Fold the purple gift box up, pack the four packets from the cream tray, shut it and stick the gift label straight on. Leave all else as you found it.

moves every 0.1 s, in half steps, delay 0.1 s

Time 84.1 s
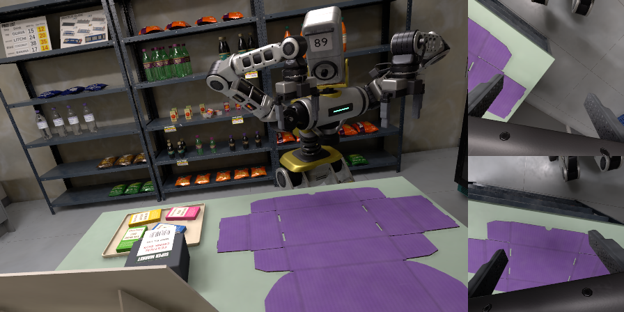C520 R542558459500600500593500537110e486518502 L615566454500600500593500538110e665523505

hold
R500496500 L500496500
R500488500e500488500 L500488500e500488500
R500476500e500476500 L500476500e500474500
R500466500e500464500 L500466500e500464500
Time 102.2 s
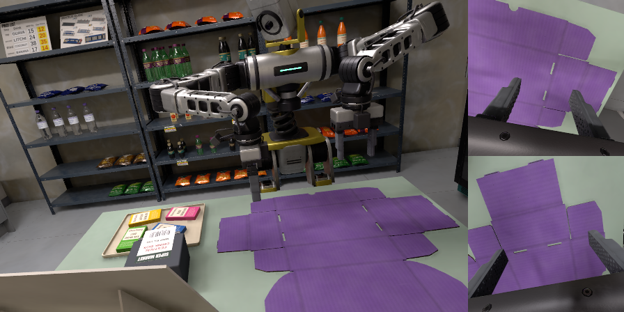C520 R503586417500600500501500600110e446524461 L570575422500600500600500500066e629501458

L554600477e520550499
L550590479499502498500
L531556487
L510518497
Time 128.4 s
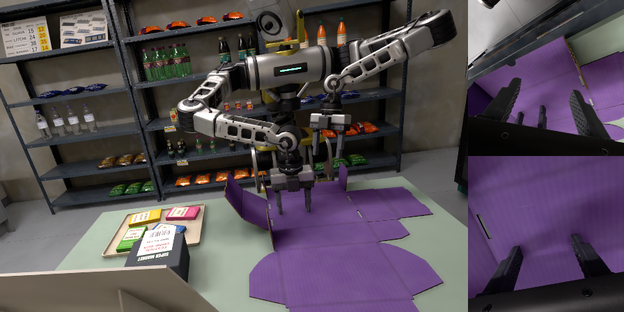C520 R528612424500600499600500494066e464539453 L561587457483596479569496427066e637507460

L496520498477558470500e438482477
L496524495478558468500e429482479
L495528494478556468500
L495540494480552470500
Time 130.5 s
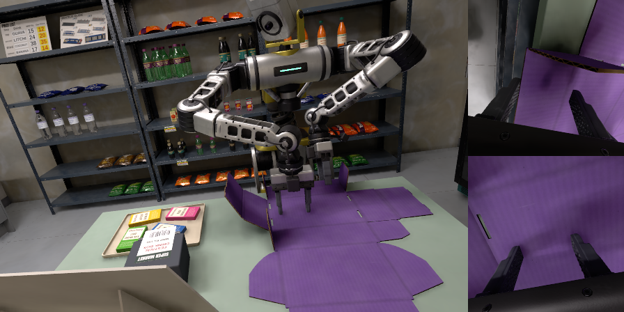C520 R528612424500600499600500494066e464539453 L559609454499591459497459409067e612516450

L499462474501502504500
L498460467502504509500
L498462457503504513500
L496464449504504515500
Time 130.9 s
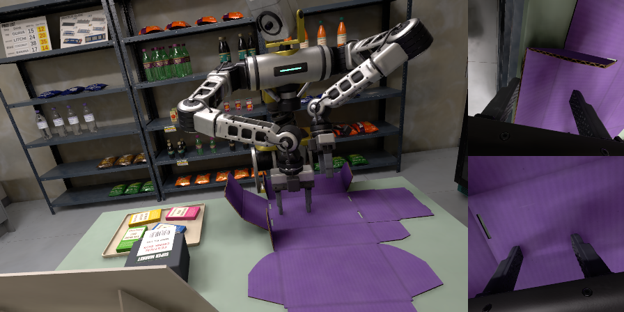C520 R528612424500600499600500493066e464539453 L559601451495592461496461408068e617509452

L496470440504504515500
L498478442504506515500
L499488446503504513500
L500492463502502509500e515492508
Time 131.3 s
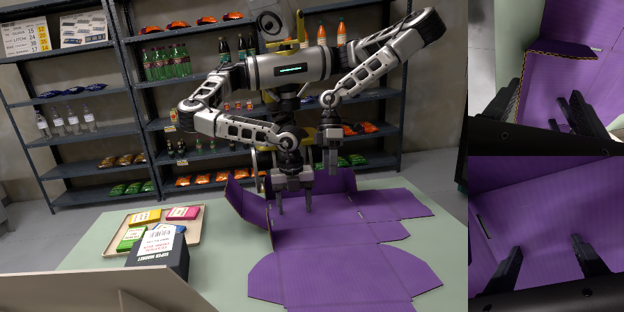C520 R528612424500600499600500493066e465539453 L559595441484593466497465406067e627504456

L503488519496498495500e487482500
L504476567493490485500
L514462559502474493500
L528456524516456507500
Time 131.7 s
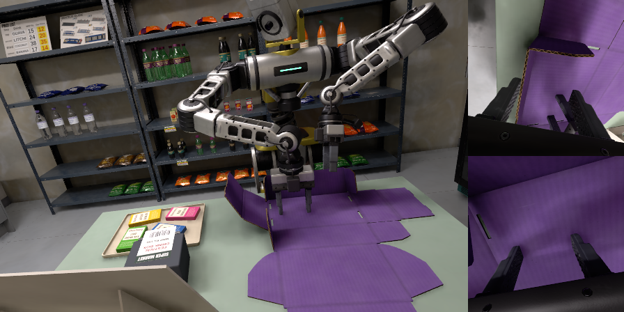C520 R528612424500600499600500493066e465539453 L559591445486592464498464407066e626501456

L536462493527448516500
L536470475528446521500
L536482459526442518500
L537494448523440515500e535506520
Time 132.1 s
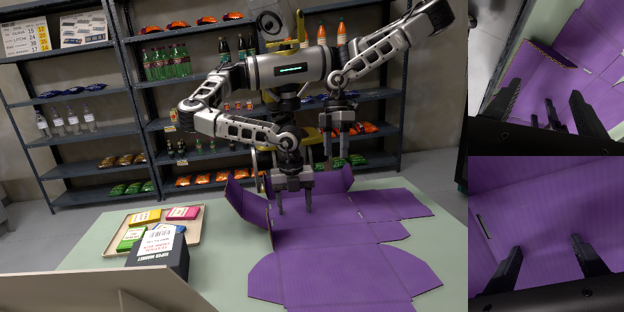C520 R528612424500600499600500493066e465539453 L566583446488596475535481408066e637499462

L539506435521440509500e518512509
L543514427518438503500e506518498
L543518424518438503500e499520493
L542520423515438503500
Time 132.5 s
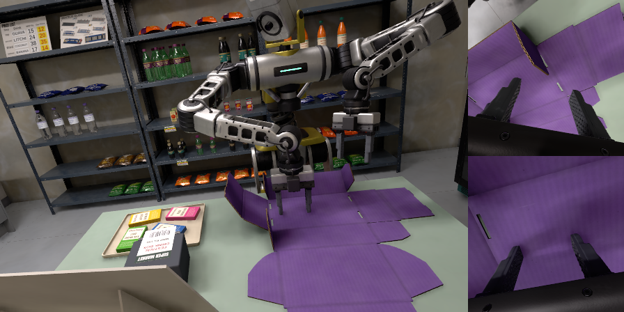C520 R528612424500600499600500493066e464539453 L575583433490598486574498433066e642502464

L535532418515442503500
L526546413515448503500
L510564410513458500500
L499576412510468499500e433560458
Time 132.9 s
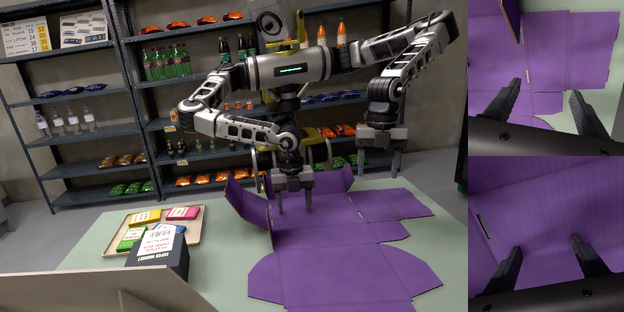C520 R528612424500600499600500493066e464539453 L582590415492600495596506472066e638509460

L494576419507476499500e426562463
L493572424506478500500
L493564446503484500500
L496552474502494499500
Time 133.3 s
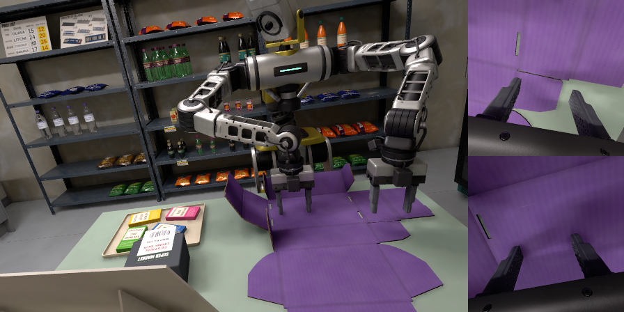C520 R528612424500600499600500493066e465539453 L581605398493600500600507494066e623523452

L491534492
L482516497
L480510498
hold
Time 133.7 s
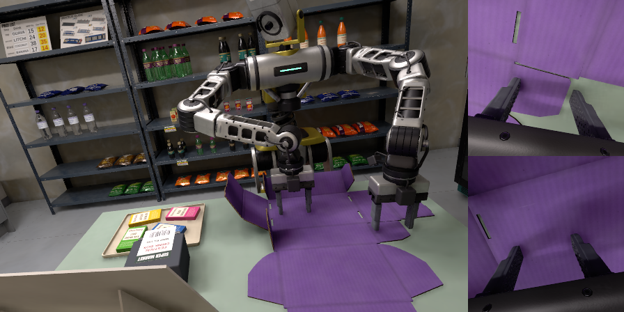C520 R528612424500600499600500493066e465539453 L581612395494600501600506498068e617529451

hold
L486508499
L485506495500504506500
L485502492500506506500
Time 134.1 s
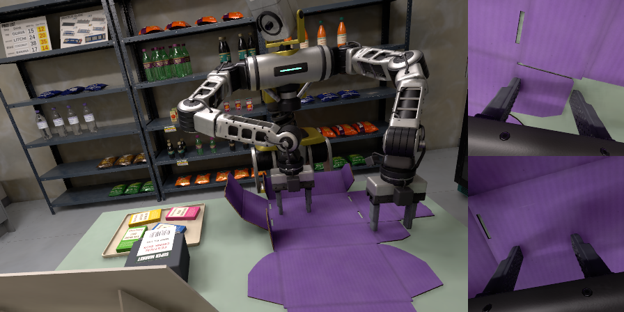C520 R528612424500600499600500493066e464539453 L580612395495600500600505498067e616529451

L488494492
L486484493
L485476495
L480472496
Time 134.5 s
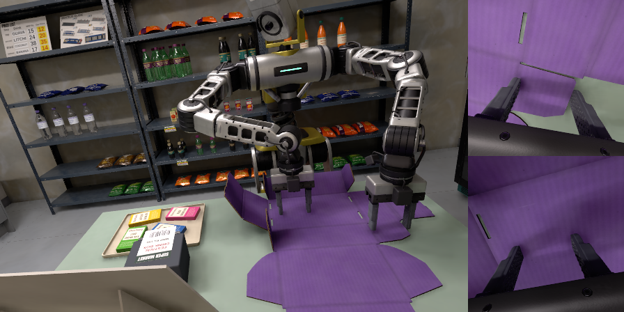C520 R528612424500600499600500493066e464539453 L579610394494600501600506496068e616529451

L473466496501502507500
R498528504 L466462497500502513500e503474500
L455460499500502518500e504478499
L440460501500502521500
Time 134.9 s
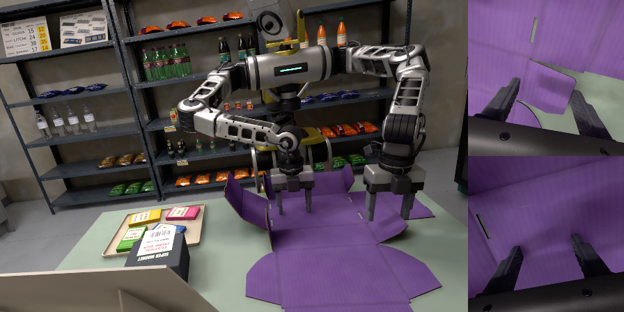C520 R528612424500600499600500492066e464538453 L576603394491600501600509497069e616524451

L425468501501502526500
L412482501501504528500
L409508501501504528500
L416534500501502528500
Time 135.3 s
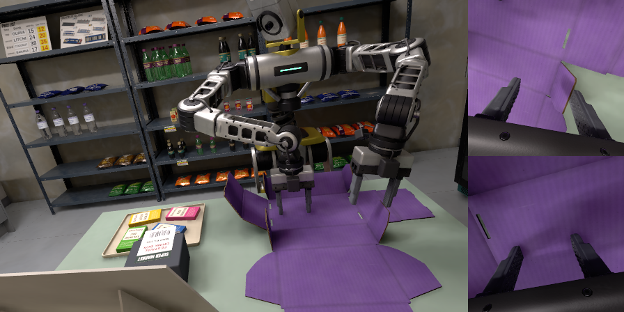C520 R528612423500600499600500492066e465539453 L564592394477597501597523497067e616521451

L435556498501502526500
L453568498501502523500e484552503
L460548500499502517500e484536503
L474542501e481528503
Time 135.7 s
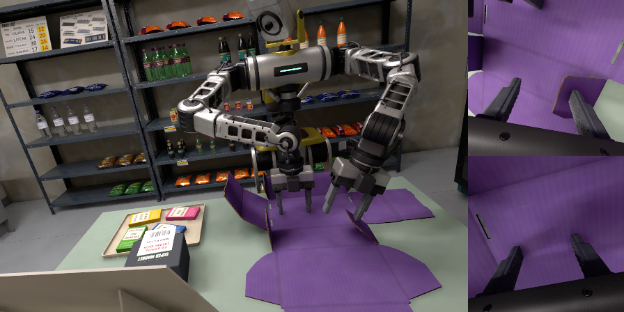C520 R528612423500600499600500492066e464539453 L549600395461592503592539496066e610530450

L487528498500500503500e486516502
L499506498500500500500
L527470498499500493500
L558440503499500483500
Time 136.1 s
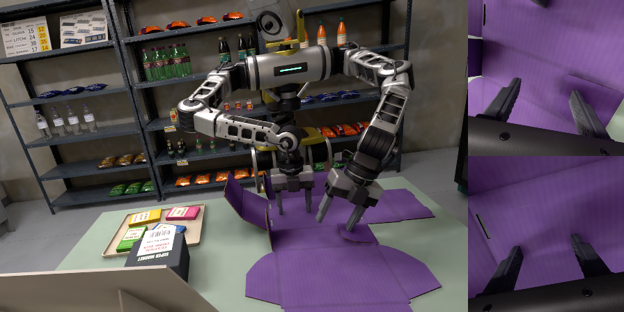C520 R528612423500600499600500492066e465539453 L546605395458591502591542496066e608534450

L579440519499500477500
L588462536499500474500
L594488543501500476500e569450520
L599508542502500477500e566464525
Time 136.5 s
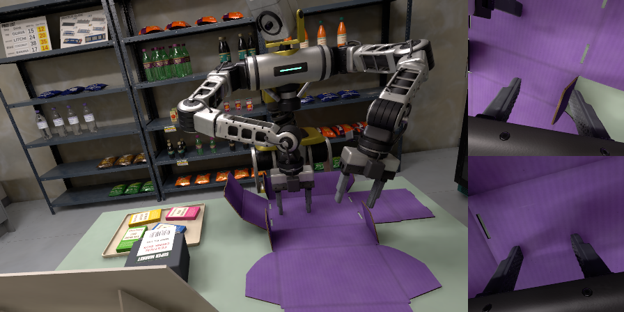C520 R528612423500600499600500492066e465539453 L562594400473596501596527495066e622521452

L600520541502500480500e563476528
L599524542500500482500e559480529
L596532539501500486500e557492530
L591542536502500490500e551502530
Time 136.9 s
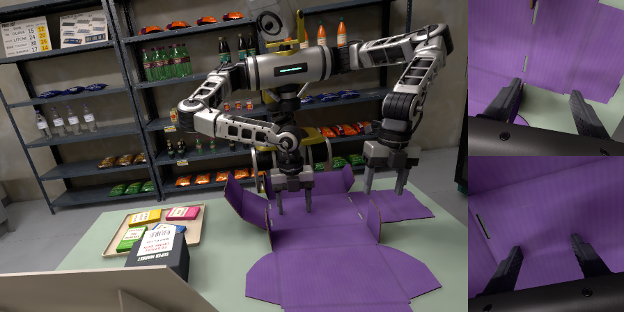C520 R528612423500600499600500492066e464539453 L584596410488599500599512496066e636514458

L585552533502500493500
L574556529
L545554516
L512544505
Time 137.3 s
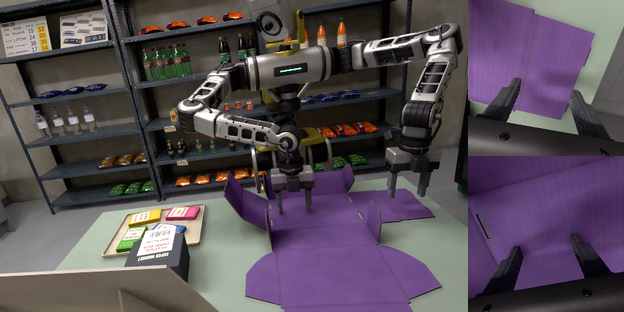C520 R528612423500600499600500492066e464539453 L602607417493600501600507496066e647517465

L489524499e496522495
L479508497e496520495
L482506497
L487506498500502503500
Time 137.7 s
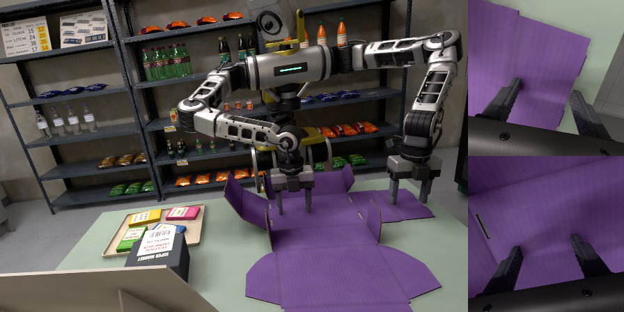C520 R528612423500600499600500492066e465539453 L603612418494600501600506496067e647521465

hold
hold
L489498493501502504500
L487488490502504506500
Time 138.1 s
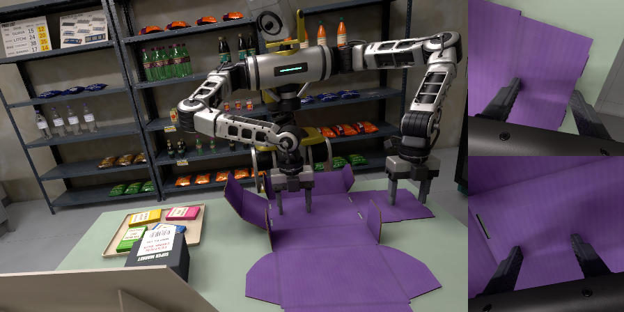C520 R528612423500600499600500492066e464539453 L603612418495600500600505496068e647521464

L484472487500504513500
L480458488498502523500
L474448494500500531500
L465442496500500537500
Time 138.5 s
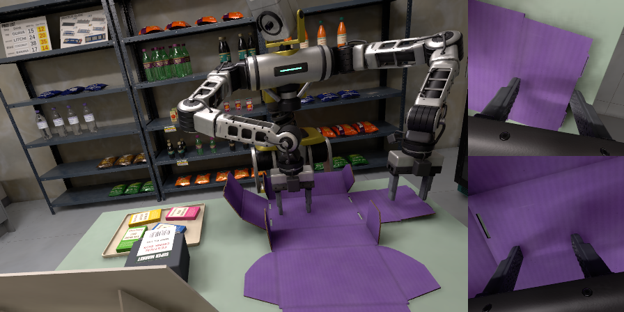C520 R528612423500600499600500492067e464539453 L602607418488599502599512494069e649521466

L455442496500502540500
L445448497501502538500
Re504514502 L436462496501502526500e499498498
L444480495500502513500e488490489
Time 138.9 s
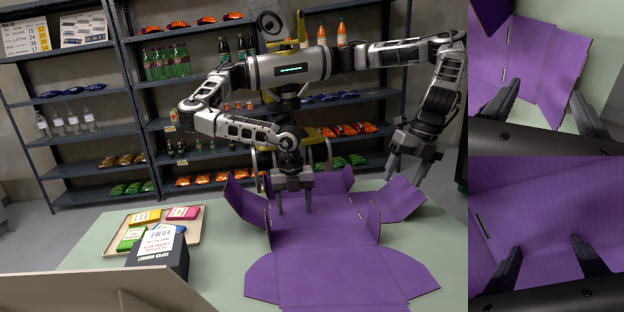C520 R528612423500600499600500492067e464539453 L596594418465593503593536495068e655521472

L491494492
L546508490
L574536492499500508500
L573560493499500514500
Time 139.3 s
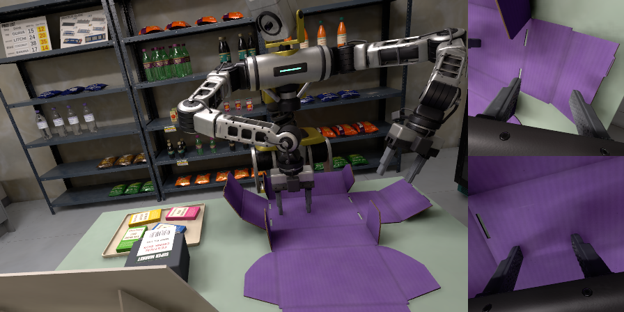C520 R528612423500600499600500492067e464539453 L595591417460592503592540494066e656520472

L547570494500500516500
L519562497502500514500
L503536497
L500512497
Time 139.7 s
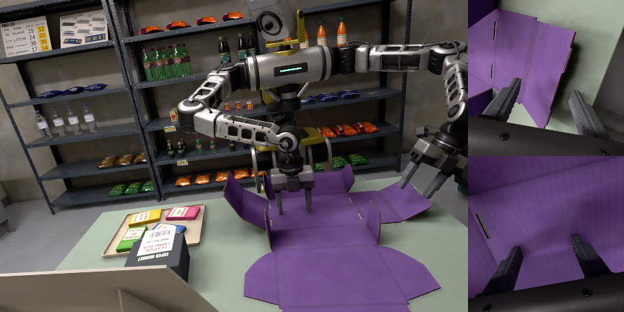C520 R528612423500600499600500492067e464539453 L605605417451587504587549495066e659529476

hold
hold
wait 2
L479500494e492494491
L458496494500502500500e486492483
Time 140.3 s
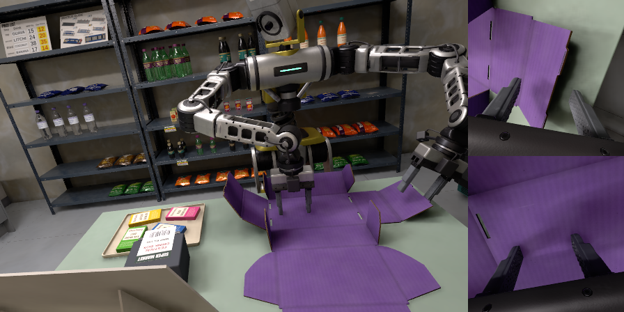C520 R528612423500600499600500492067e464539453 L606606417450587503587550495066e659530476

L445486497e486490483
L445480500e488488486
L442484502e483490480
L440492501e482492481
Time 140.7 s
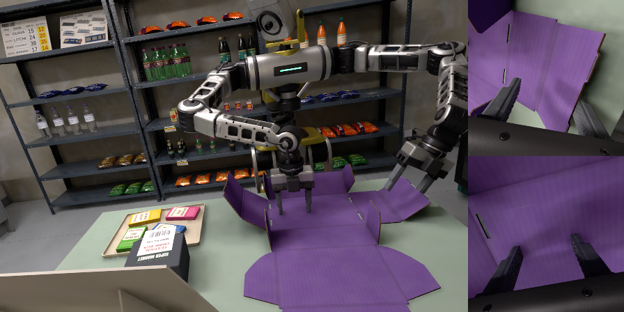C520 R528612423500600499600500492067e464539453 L595603417450587503587550494066e656528472

L452478499500500497500e483484483
L463460500501500492500e487470485
L456450501500500484500e475454477
L443450501499500477500
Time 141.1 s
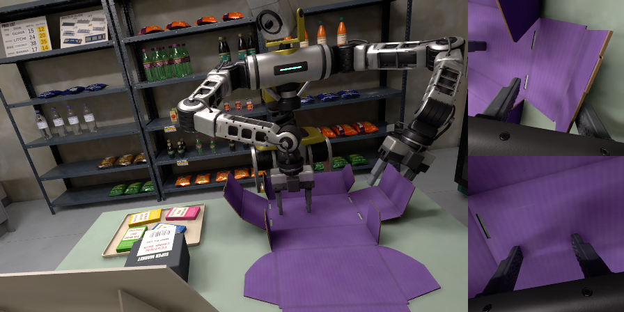C520 R528612423500600499600500492067e464539453 L585597418453588503588547494067e652524468

L426456502498500470500
L418470502498500467500
L413486503498500473500
L428500501499500483500
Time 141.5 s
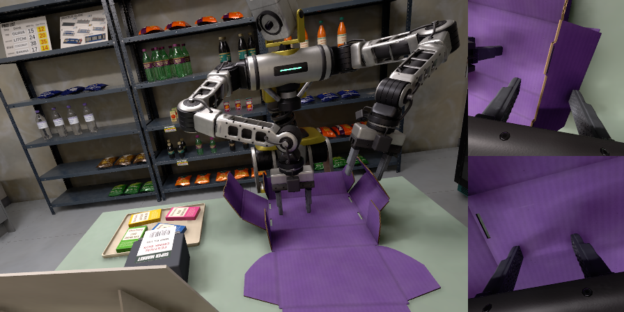C520 R528612423500600499600500492067e465539453 L570587419474596502596526494067e638512459

L488504486500500497500e479498491
L549504471501500510500e537508516
L575508452
L568512437500500506500
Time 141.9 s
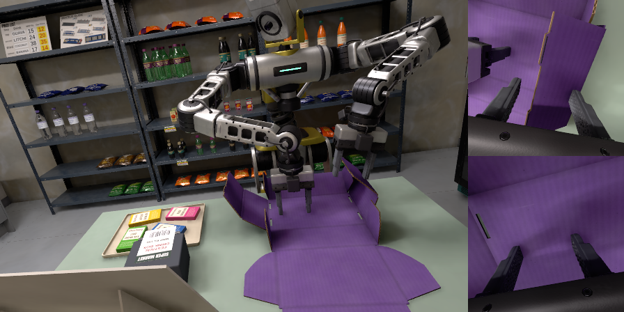C520 R528612423500600499600500492067e465539453 L567586417479598502597521494066e633510457

L549510422496500498500
L531506413491500489500
L506504411487500482500
L484506414488498476500e405502465
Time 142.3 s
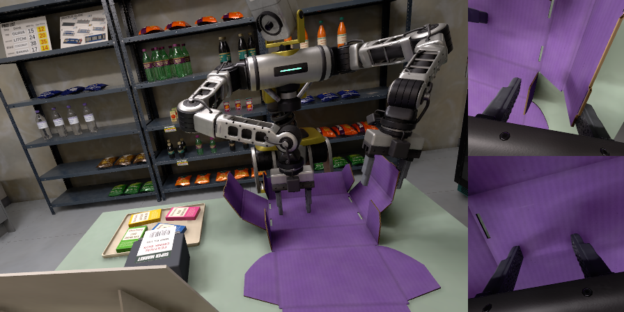C520 R528612423500600499600500492067e464539453 L578588401480598499598520493066e632515456

L466520432496498477500
L453534454503500479500
L460550474504500486500
L476560487499500493500
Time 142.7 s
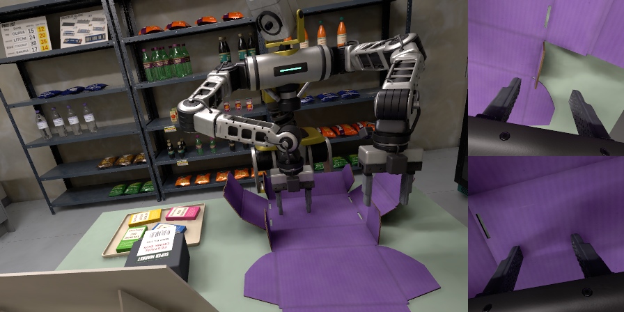C520 R528612423500600499600500492067e465539453 L571591387496600496600503493066e609519450

L492556494
L497538497497500500500
L499520498
hold
